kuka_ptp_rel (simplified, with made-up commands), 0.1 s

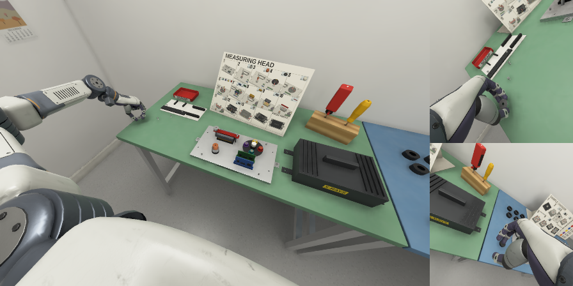R joints 123 105 -100 128 76 -82 35, 395 -456 188, 0 0 -100, 98 -21 0, 28, tips 15 26 125, 24 68 125, 7 68 125, -10 40 66, -21 40 60. L joints 102 84 -117 68 127 -51 -54, 508 618 37, 0 0 -100, -92 39 0, 17, tips 15 -30 124, 24 -61 126, 6 -62 125, -10 -40 60, -21 -39 54. Torso joints 620. Base. Head 23 49. Camera 122 30 508, 60 26 -76, 39 -92 0

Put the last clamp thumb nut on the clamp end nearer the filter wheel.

R: GRIP(27.6)
L: PTP_REL {A1 0.52, A2 0.23, A3 0.52, A4 0.30, A5 -0.89, A6 -0.73, A7 0.75}
L: GRIP(2.2)
L: SET_ring({ring_x 0.1, ring_y -0.8, ring_z -1.7})
L: SET_little({little_x -0.3, little_y -1.0, little_z -1.2})
